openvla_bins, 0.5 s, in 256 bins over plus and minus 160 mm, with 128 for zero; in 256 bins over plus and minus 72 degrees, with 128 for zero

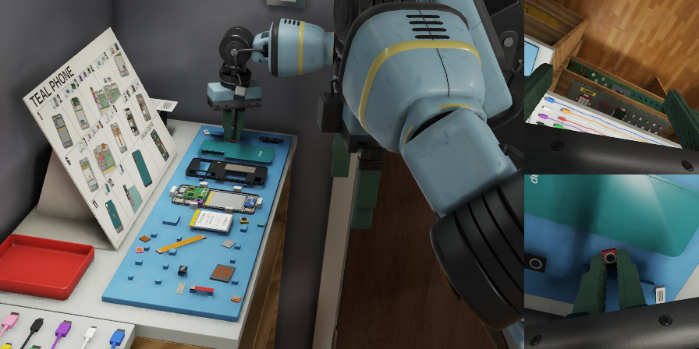R -67 -88 1753, -7 89 45, -93 11 -36, 12. L 100 18 888, -7 89 45, 10 46 -88, 110. Base. Camera 744, 7 -89 -45

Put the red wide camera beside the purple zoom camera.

120 128 86 129 113 121 21 128 128 128 128 128 128 255 128 128 128
